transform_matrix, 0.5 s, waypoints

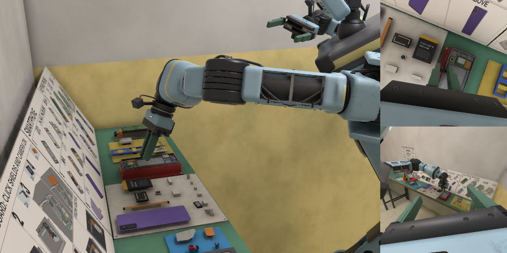R 322 -291 361, 54 84 -7, 79 -48 37, 110. L 659 162 68, 32 28 -90, 62 -78 -2, 18. Base. Camera 194 1258 501, 28 -92 -29, -96 -28 -4
right matrix: -0.274 0.794 0.543 0.322 0.257 -0.484 0.837 -0.291 0.927 0.369 -0.071 0.361; gripper: 0.110
left matrix: 0.710 0.625 0.325 0.659 0.559 -0.780 0.280 0.162 0.428 -0.017 -0.903 0.068; gripper: 0.018
base: 0.000 0.000 0.000

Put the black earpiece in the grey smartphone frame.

right matrix: -0.275 0.794 0.543 0.322 0.256 -0.484 0.837 -0.291 0.927 0.369 -0.070 0.361
left matrix: 0.778 0.510 0.368 0.720 0.455 -0.860 0.231 0.144 0.434 -0.013 -0.901 0.056; gripper: 0.016
